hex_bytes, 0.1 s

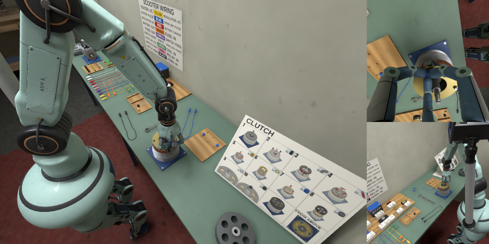R -65 615 443, 0 100 1, -97 0 23, 8, tips 0 -12 132, 10 6 132, -11 6 132. Base. Camera 736, -1 73 68, 100 2 0

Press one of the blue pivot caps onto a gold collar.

8007FA80D800800800FFF8008137ED7ED7F37E681A7F37E6800800800
